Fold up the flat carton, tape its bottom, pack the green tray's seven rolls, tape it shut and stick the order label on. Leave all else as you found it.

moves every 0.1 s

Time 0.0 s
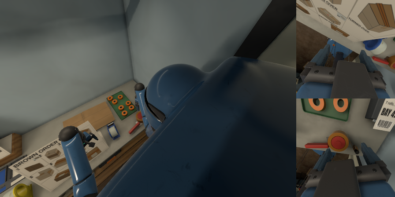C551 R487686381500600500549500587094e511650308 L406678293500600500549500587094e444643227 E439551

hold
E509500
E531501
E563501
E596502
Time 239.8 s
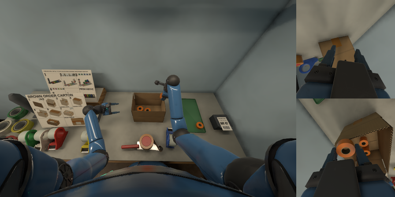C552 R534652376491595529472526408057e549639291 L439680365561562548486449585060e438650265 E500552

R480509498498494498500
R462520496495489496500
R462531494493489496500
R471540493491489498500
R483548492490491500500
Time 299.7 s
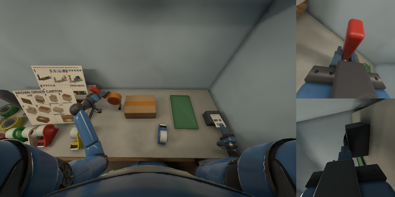C552 R644680326500500600500600500000e573651247 L416645376526541588579439505026e439651261 E500552

R500477484
R500472484
R500471486
R500481491
R500493497
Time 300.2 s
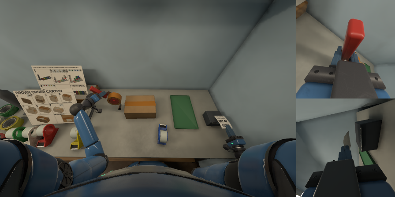C552 R644668319500501600500600499000e567652245 L416645376526541588579439505026e439651261 E500552

hold
hold
hold
hold
R488488508499495499500
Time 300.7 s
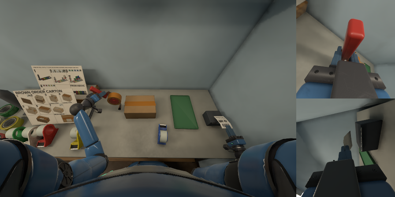C552 R643667320499500600500600500000e567652245 L416645376526541588579439505026e439651261 E500552

R474477517498490499500
R464477522498487498500
R458481523497485497500
R454485522497485497500
R451488521497484497500
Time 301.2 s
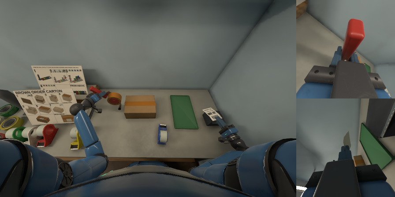C552 R622656332473507596506600495000e564653246 L416645376526541588579439505026e439651261 E500552

R450489518497484497500
R450490516497484497500
R448491514497484497500
R448492512497485496500
R448492511497485496500
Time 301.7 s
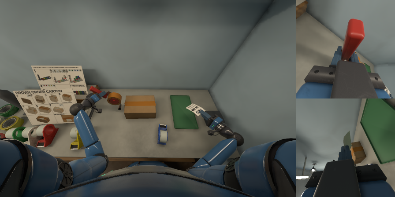C552 R593651341448515584515599491000e560653245 L416645376526541588579439505026e439651261 E500552

R447492510497486497500
R448493511497486497500
R449494512497486497500
R450496515497486497500
R450498517497486497500
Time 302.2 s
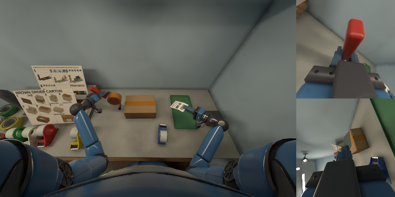C552 R565648348429524567523597490000e559653246 L416645376526541588579439505026e439651261 E500552

R451500518496486497500
R452502519496486497500
R452502519496485497500
R452502518496485497500
R451502515497486496500
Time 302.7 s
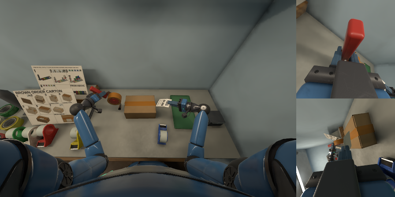C552 R538650358416533543532594490000e563651258 L416645376526541588579439505026e439651261 E500552

R450502513497486496500
R450501511497486496500
R449501509497487496500
R449501506497487496500
R449500504497487496500
